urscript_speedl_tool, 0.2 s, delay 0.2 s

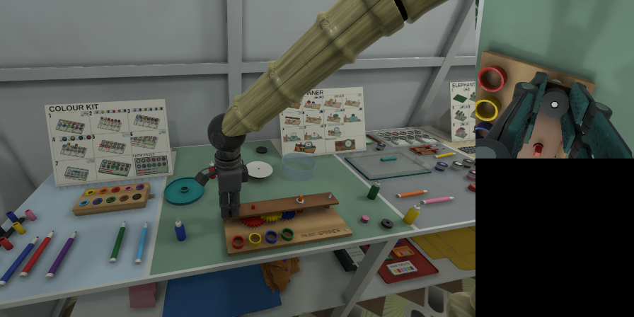R -24 430 418, 0 100 0, -18 0 98, 27. Base. Camera 1305, 0 54 84, 100 0 0

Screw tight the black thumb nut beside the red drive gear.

speedl(in_tool([-0.008, 0.001, 0.003, 0.00, -0.02, -0.09]), a=5)
rq_move(255)
set_base([0.000, 0.000, 0.00])
